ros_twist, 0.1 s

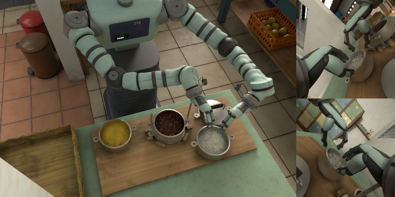R 640 180 929, 47 5 -88, 87 10 47, 34, tips 12 16 105, 18 62 106, 3 62 105. L 674 245 929, 22 -44 -87, -40 78 -49, 34, tips 13 -16 105, 18 -63 106, 4 -62 106. Base. Camera 1018 -171 1752, -55 16 -82, 28 96 0

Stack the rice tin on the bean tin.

right_twist: {linear: {x: 0.000, y: 0.000, z: 0.000}, angular: {x: 0.00, y: 0.00, z: 0.00}}
right_gripper: {position: 0.032}
right_thumb: {thumb_x: 0.000, thumb_y: 0.025, thumb_z: 0.000}
right_index: {index_x: -0.008, index_y: -0.016, index_z: 0.007}
right_middle: {middle_x: 0.005, middle_y: -0.009, middle_z: -0.001}
left_twist: {linear: {x: 0.000, y: 0.000, z: 0.000}, angular: {x: 0.00, y: 0.00, z: 0.00}}
left_gripper: {position: 0.032}
left_thumb: {thumb_x: 0.001, thumb_y: -0.010, thumb_z: 0.001}
left_index: {index_x: 0.006, index_y: 0.010, index_z: -0.001}
left_middle: {middle_x: -0.007, middle_y: 0.020, middle_z: 0.001}
cmd_vel: {linear: {x: 0.000, y: 0.000}, angular: {z: 0.00}}
